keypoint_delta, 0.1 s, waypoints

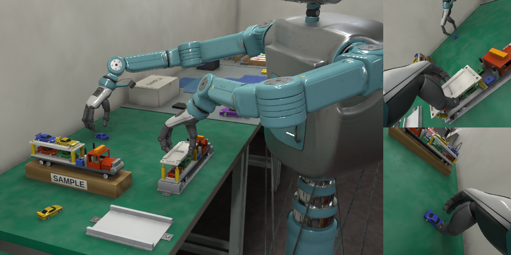R -331 541 1431, 0 100 0, -66 0 -75, 36, tips 15 21 124, 24 73 125, 7 73 125. L -31 496 1116, 0 100 1, 93 0 -36, 47, tips 15 -16 124, 24 -77 125, 6 -77 125. Base. Camera 589, 0 36 93, 100 -1 0

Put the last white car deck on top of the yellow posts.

R500500500503500503497500496t500500500i500500500m500500500 L501508501485500502511500492t502475494i499514498m500513497 B500500501
